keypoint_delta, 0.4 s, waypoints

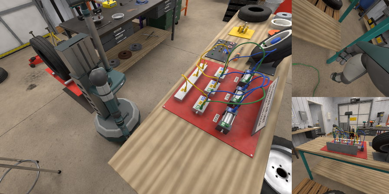R -245 1057 444, -2 100 5, 42 5 -91, 35, tips 15 22 124, 24 72 125, 7 72 125. Base. Camera 1570, -7 78 62, 100 8 0

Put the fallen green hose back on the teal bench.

R500607500502501497498501505t500500500 B500500500
